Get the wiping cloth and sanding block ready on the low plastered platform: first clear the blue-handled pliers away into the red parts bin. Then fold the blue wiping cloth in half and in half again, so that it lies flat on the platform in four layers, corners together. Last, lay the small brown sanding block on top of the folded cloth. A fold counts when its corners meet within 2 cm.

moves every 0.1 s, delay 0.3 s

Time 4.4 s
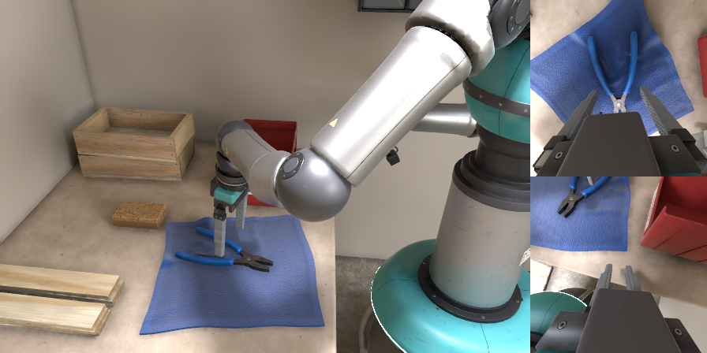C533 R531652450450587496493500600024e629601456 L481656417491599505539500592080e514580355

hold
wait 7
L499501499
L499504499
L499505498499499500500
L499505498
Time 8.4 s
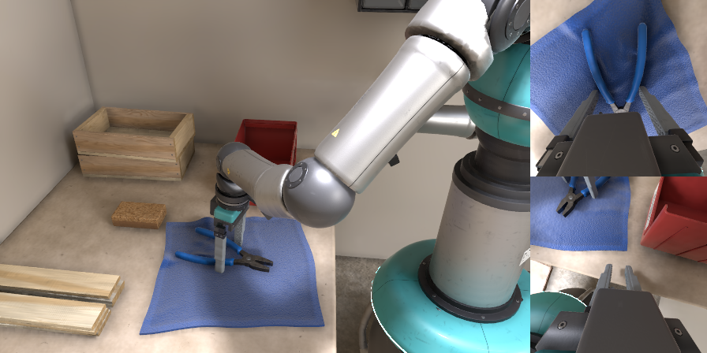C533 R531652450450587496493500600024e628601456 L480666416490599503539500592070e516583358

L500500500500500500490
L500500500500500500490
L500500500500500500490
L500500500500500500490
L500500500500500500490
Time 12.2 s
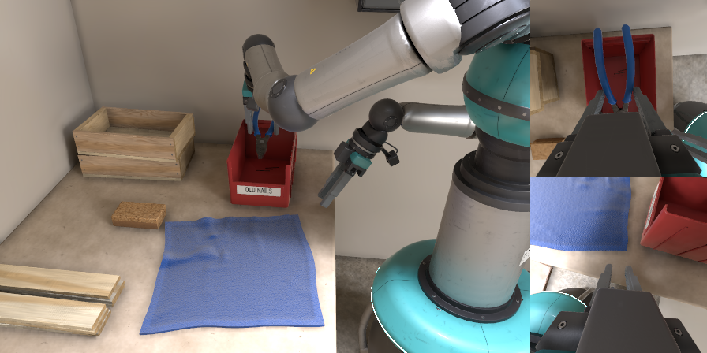C533 R531652450450587496493501600024e628601456 L498632493503595531599500489054e511575408

L500528498
L500534498
L499537498
L500535498500499500500
L500531498
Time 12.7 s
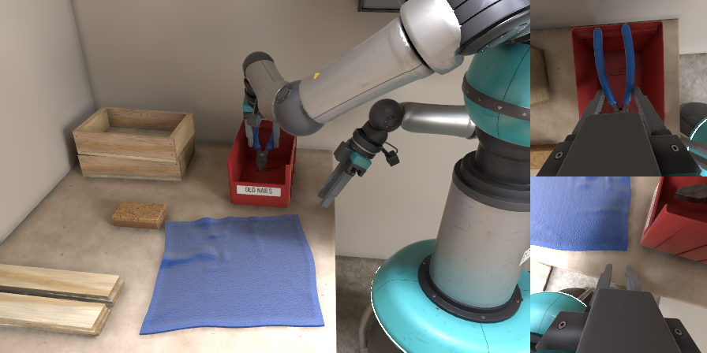C533 R531652450450587496493500600024e628601456 L498645492503595531599500489054e515578409

L500524499500500500500
L500519500
L499513501
L499511500
L500507500
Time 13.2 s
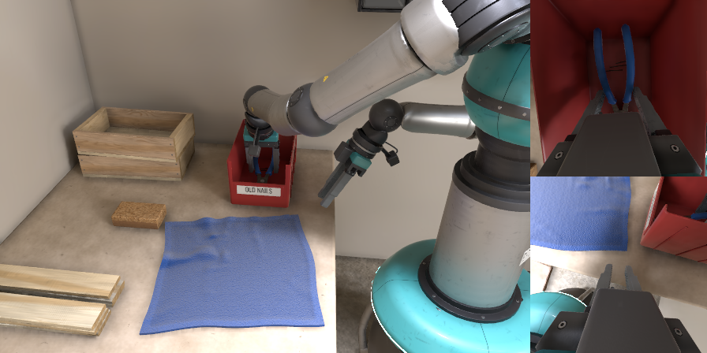C533 R531652450450587496493500600024e628601456 L498661492504595530599500490054e521580415

L500505500500500500520
hold
hold
hold
hold
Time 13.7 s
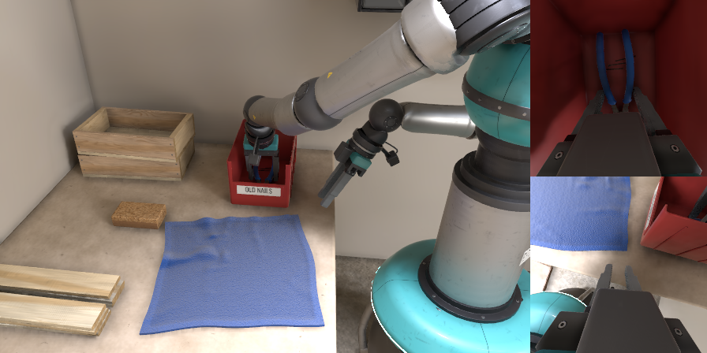C533 R531652450450587496493500600024e628601456 L498665492504595530599500489063e523579418

hold
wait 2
L500492500
L500482500
L500470499
L501460499
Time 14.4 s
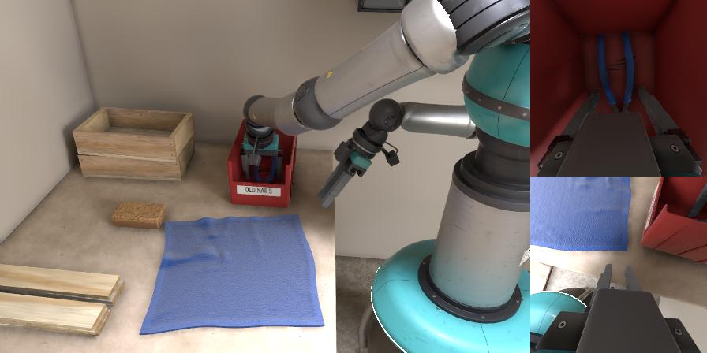C533 R531652450450587496493500600024e628601456 L498664492504595530599500490074e522579417

L501452499
L500450499500501500500
L496456496499503501500e483487492
L491467491497506502495
R499500500 L484480485495509504500
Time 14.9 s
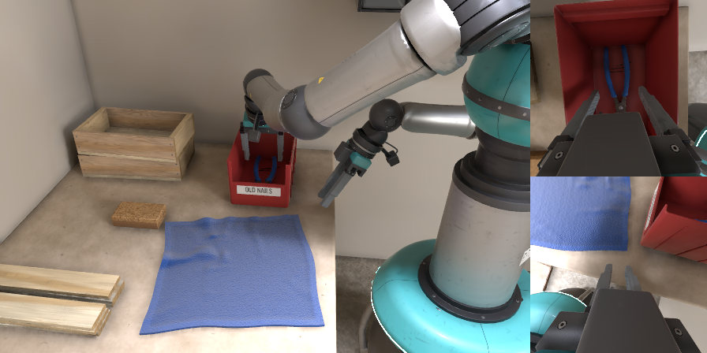C533 R531652450450587496493501600024e628601456 L498644491503595531599500490074e514578408

R498501500 L479491480494512506491
R498501500 L476498477494514507500
R498501499 L474500476493515508496
L474500475493515508500
R499500500 L475500475493515507497
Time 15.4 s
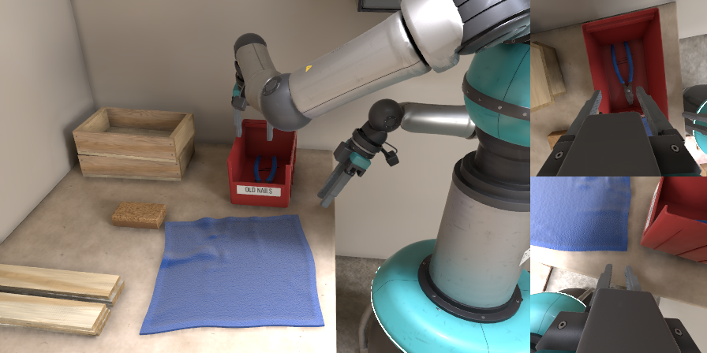C533 R531653450450587496493500600024e628601456 L488631482499598522595507471065e507572404

R498500500 L474500475493515507500
R498501500 L474501476493515508496
R498501499 L474501475493515508500
R498501499 L475502475493515508500
R498501499 L476507477493515508500
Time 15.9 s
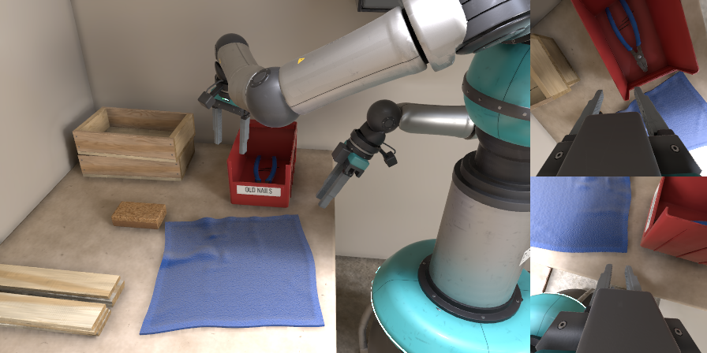C533 R530653450450587496493500600024e627601455 L475631470491599511583514446054e502568398

R497501500 L477512479493515508500
R496502500 L478517479493514508500
R495502499 L479522480493514508500
R495502499 L480523481493515508500
R495502499 L480523482493515507500
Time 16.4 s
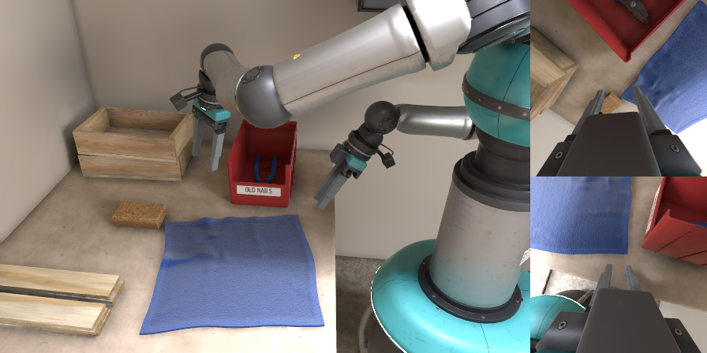C533 R528654450450587496493500600024e625601455 L461636456476597501559515421054e500567392

R495502499 L480524481493515507500
R495503499 L481523482494515508500
R492504499 L482521484494514508500
R488506499 L485521487493514508500
R485508499 L489519493494514508500
